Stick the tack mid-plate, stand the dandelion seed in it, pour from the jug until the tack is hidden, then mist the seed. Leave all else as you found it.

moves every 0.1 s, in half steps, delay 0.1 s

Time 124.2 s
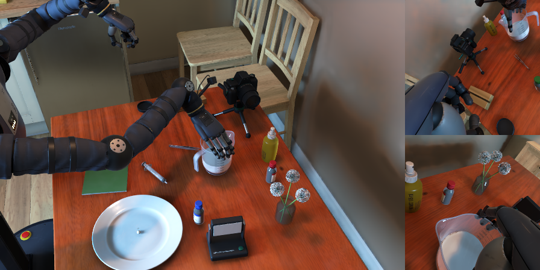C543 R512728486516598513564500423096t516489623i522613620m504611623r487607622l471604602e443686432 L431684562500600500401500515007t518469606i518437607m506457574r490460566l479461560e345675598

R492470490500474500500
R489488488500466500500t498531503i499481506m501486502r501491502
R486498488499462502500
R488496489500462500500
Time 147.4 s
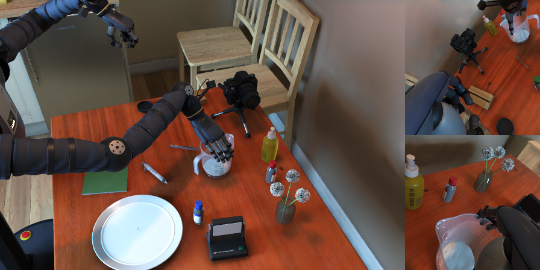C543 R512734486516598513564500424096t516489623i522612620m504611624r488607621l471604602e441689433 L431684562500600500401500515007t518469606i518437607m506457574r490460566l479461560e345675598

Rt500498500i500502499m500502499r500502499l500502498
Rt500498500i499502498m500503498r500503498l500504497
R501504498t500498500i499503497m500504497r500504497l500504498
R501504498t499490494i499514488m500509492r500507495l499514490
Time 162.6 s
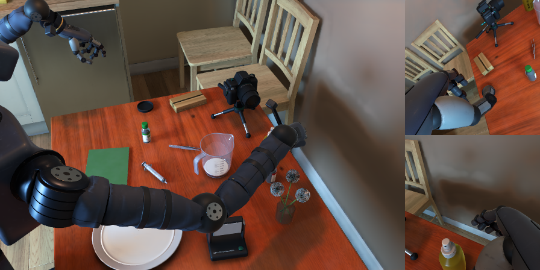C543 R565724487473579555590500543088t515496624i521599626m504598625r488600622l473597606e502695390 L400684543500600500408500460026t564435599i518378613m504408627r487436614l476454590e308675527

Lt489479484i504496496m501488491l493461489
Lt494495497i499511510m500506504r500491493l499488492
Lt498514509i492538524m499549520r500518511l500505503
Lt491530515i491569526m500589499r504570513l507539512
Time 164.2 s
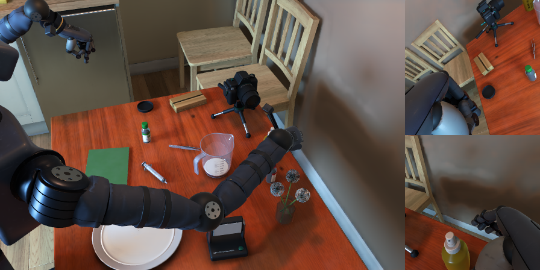C543 R563731491473579555590500543088t515495624i521599626m504598625r488600622l473597606e501697393 L400684543500600500408500460000t522456581i517453624m507456575r490460566l477461560e308675527

R491532520
R491530520
R492524516
R495514511
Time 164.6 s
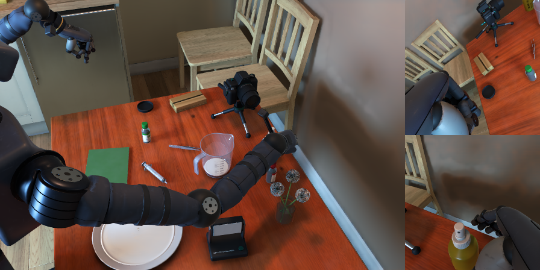C543 R561739495473579555590500543088t515495624i521599626m504598625r488600622l473597606e499699397 L400684543500600500408500460000t522456581i517453624m507457575r490460566l477461560e309675527

R498506503
hold
R500500500
hold
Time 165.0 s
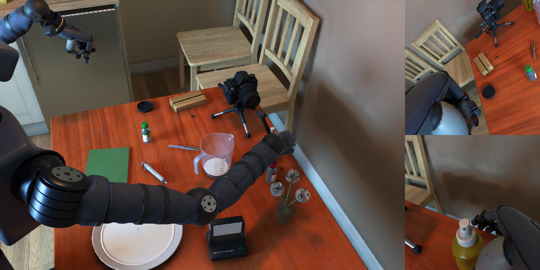C543 R560741497473579555590500543088t515495624i521599626m504598625r488600622l473597606e498700398 L400684543500600500408500460000t522456581i517453624m507457575r490460566l477461560e309675527

Rt500505500i500496500m500496500r500496500l500496502
Rt500506500m500495500r500495500l500495502
Ri500496500m500495500r500495500l500495502
Rt500505500i500496500m500495500r500495500l500495501
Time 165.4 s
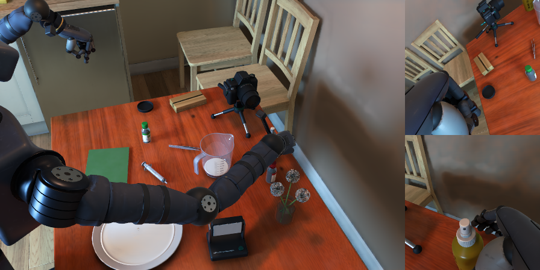C543 R560741497473579555590500543081t515499624i521595626m504595625r488596622l473593608e498700399 L400684543500600500408500460000t522456581i517453624m507457575r490460566l477461560e309675527

Rt500505500i500496500m500495500r500495500l499495501
Rt500506500i500496500m500495500r500495500l499497500
Rt500505500i500496500m500495500r500495500l499500499
Rt500505500i500496500m500495500r500495500l499503498
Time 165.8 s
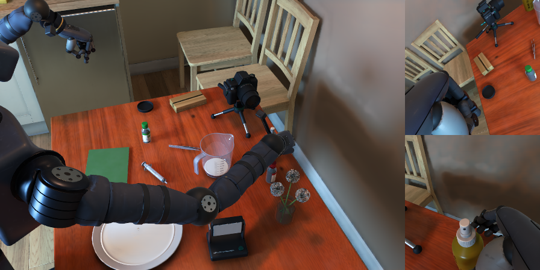C543 R560741497473579555590500543070t515505624i521591626m504589625r488590622l473583611e498700399 L400684543500600500408500460000t522456581i517453624m507457575r490460566l477461560e309675527

Rt500505500i500496500m500495500r500495500l499503498
Rt500505500i500496500m500495500r500495500l499503498
Rt500505500i500496500m500495500r500495500l499508498
Rt500504500i500496500m500495500r500495500
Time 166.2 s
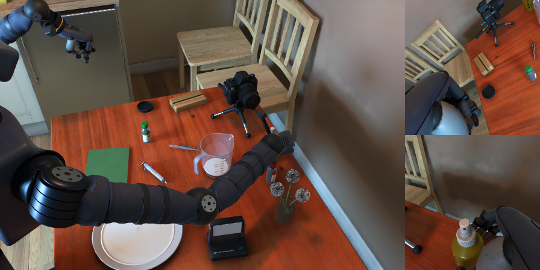C543 R560741497473579555590500543058t515511624i521586626m504583625r488584622l473582611e498700399 L400684543500600500408500460000t522456581i517453624m507457575r490460566l477461560e309675527

Rt500504500i500496500m500495500r500495500
Rt500504500i500495500m500495500r500495500
Ri500495500m500495500r500495500
Rt500499500i500495500m499500500r500495500
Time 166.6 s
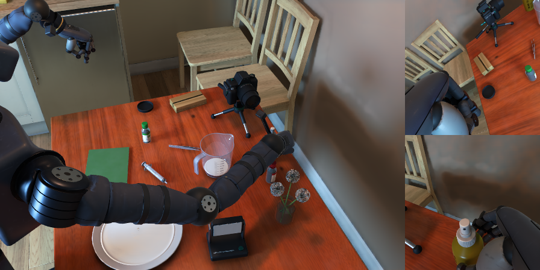C543 R560741497473579555590500543049t515515624i521581626m504578626r488578622l472590609e498700399 L400684543500600500408500460000t522456581i517453624m507457575r490460566l477461560e309675527

Ri500495500r500495500
Rt500506499i500497499m500497499
Rt501521496i500492498m500493498l500499500
Rt502534492i500485497m501490498
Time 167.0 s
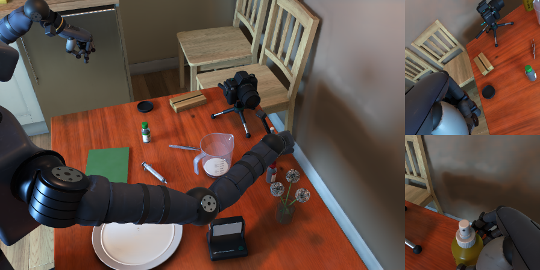C543 R560741497473579555590500543048t515514624i521577626m504577625r488572622l472590609e498700399 L400684543500600500408500460000t522456581i517453624m507457575r490460566l477461560e309675527

Rt503536490i500482497m500490498l500498500
Ri499480496m501488497r500499500l500498501
Ri499479496m500486497l500497501
hold
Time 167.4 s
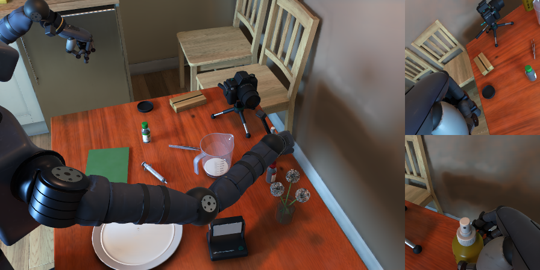C543 R560741497473579555590500543044t516519624i521578625m504578626r488572622l472588609e498700399 L400684543500600500408500460000t522456581i517453624m507457575r490460566l477461560e309675527

Rl501500500
hold
R501494498
R501484498
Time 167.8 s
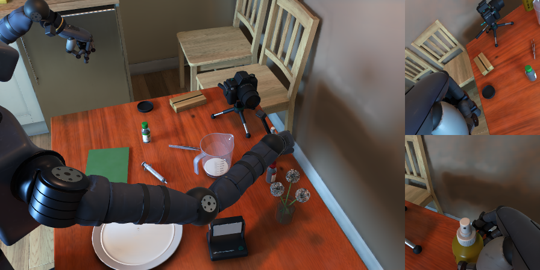C543 R560741497473579555590500543044t515518624i521578625m503577626r488571622l473587610e498700399 L400684543500600500408500460000t522456581i517453624m507457575r490460566l477461560e309675527

R500466500
R497448501m501487496l500501500
R496428499503496499500
R490416500506492502500
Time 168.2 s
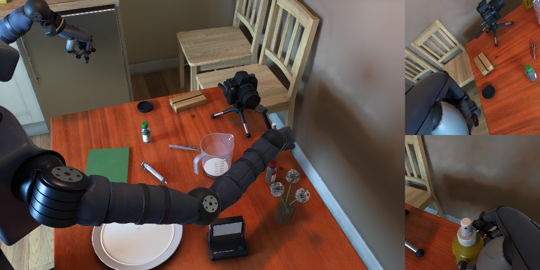C543 R560734497473579556590500543044t516518624i521578625m503577626r488571622l473588610e500698397 L400684543500600500408500460000t522456581i517453624m507456575r490460566l477461560e309675527

R479406498512486503500
R468402500518480505500
R461402500521476505500
R457404500523472506500
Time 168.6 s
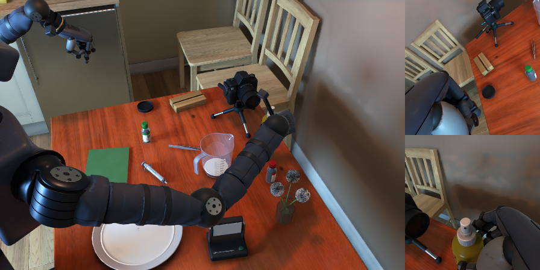C543 R556715497466573559586498552044t516518624i521578625m503577626r488571622l473588610e502695393 L400684543500600500408500460000t522456581i517453624m507457575r490460566l477461560e309675527

R452414496521472505500e506490485
R446426495521474505500e503496481
R435442490519476503500
R426456484518476502500
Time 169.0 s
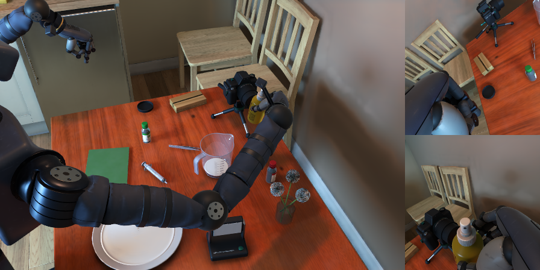C543 R545696496452563562574491566044t516518624i521578625m503577626r488571622l473588610e503693390 L400684543500600500408500460000t522456581i517453624m507457575r490460566l477461560e308675527

R415472479514476500500
R408486476513476499500 L501498496
R401498472513476499500 L506496477497508501500
R398504469514476497500 L510492453494516501500
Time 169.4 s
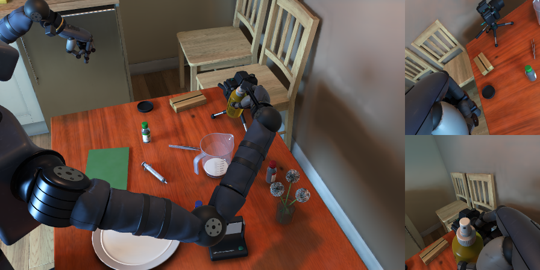C543 R526689492442556559562483577044t516518624i521578625m503577626r488571622l473588610e502698382 L400684542500600500408500460000t522456581i517453624m507457575r490460566l477461560e308675527

R395508470512478496500 L519484426490524500500
R395508470511478498500 L524480403486530503500
R396508471511476498500 L526480394486534503500
R396508471512476496500e479526464 L526480394486534503500
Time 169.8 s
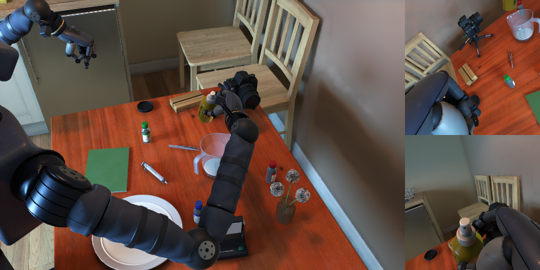C543 R504690485434552554548474584044t516518624i521578625m503577626r488571622l473588610e497706371 L404681527498600493403497476000t522456581i517453624m507457575r490460566l477461560e314676530

R395508470514478497500e479524464 L526480394485534504500
R395506470513478499500 L526480394483536503500
R395506470511476498500 L527484395486536503500
R395506470512476496500 L528488401489534502500
